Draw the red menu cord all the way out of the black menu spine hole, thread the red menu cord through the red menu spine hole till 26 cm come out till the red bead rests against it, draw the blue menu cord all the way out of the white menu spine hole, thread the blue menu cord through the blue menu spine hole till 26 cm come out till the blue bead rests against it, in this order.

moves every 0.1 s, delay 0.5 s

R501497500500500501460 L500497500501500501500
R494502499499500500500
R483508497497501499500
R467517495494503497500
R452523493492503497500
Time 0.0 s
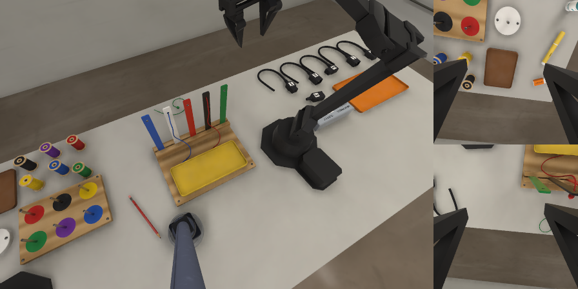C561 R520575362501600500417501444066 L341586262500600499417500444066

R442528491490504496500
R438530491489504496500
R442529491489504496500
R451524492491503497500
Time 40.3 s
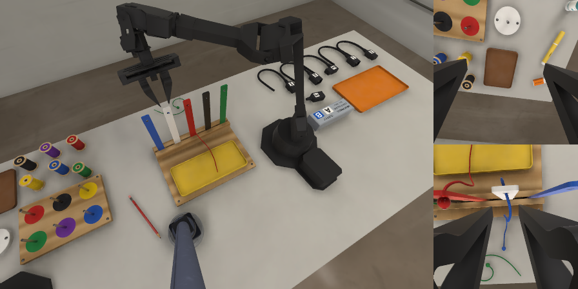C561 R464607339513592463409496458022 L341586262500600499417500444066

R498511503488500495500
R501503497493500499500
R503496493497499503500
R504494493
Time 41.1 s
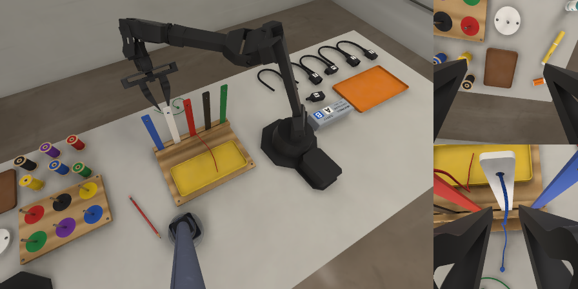C561 R462616341522581446409497459022 L341586262500600499417500444066

R501486497501500504483
hold
hold
hold
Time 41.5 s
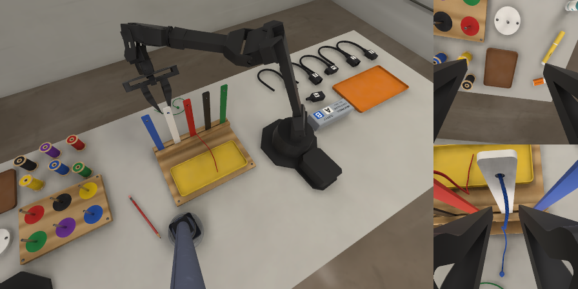C561 R462617340522581446409497458022 L341586262500600499417500444066

hold
hold
hold
hold
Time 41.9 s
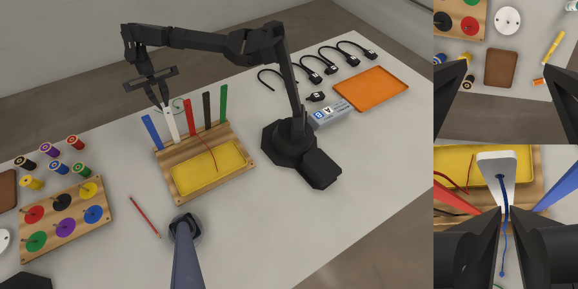C561 R462617340522581446409497458002 L341586262500600499417500444066

R501486499504502505500
R501486501508505506500
R501485503512508508500
R500484505515510509500
R499485507516511510500
R497486510516510509500
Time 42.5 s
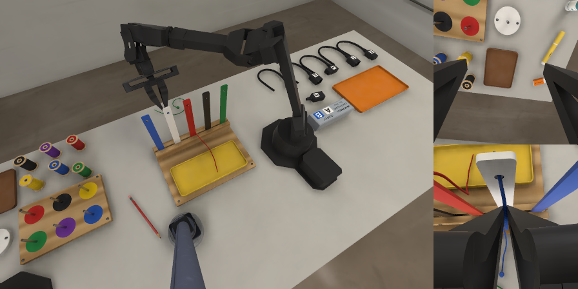C561 R462617340521582446409497459002 L341586262500600499417500444066

R493489514512507507500
R488488517508504505500
R484472512506502506500
R481456505507501506500
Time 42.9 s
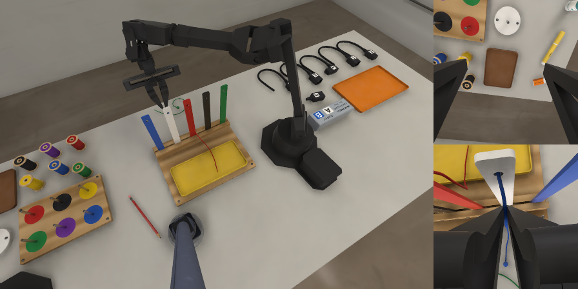C561 R462616342512589457405497468002 L341586262500600499417500444066

R478446493508500507500
R474447483509499507500
R476469479507499507500
R482493482504499507500
